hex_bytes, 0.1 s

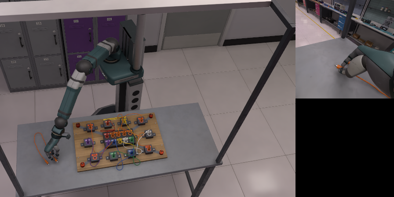R -399 1811 968, 24 91 -33, -80 0 -60, 0, tips 16 37 124, 16 57 124, 6 44 67. Base. Camera 1846, 8 77 63, 100 -10 0

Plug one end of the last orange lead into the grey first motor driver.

8337D3858800800800FFF800800800800800800800800800800800800
